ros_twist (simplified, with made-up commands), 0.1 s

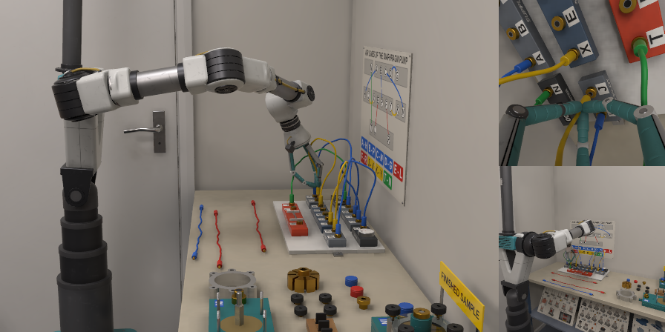R 720 52 89, 41 12 -90, -55 82 -14, 0, tips 0 -6 199, 5 3 197, -6 5 199. Base. Camera 350 -1933 583, 8 97 -21, 100 -8 0

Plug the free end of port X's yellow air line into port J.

twist: {linear: {x: -0.002, y: 0.002, z: -0.026}, angular: {x: 0.00, y: 0.00, z: 0.00}}
gripper: {position: 0.000}
thumb: {thumb_x: 0.000, thumb_y: 0.000, thumb_z: 0.000}
index: {index_x: 0.000, index_y: 0.000, index_z: 0.000}
middle: {middle_x: 0.000, middle_y: 0.000, middle_z: 0.000}
cmd_vel: {linear: {x: 0.000, y: 0.000}, angular: {z: 0.00}}
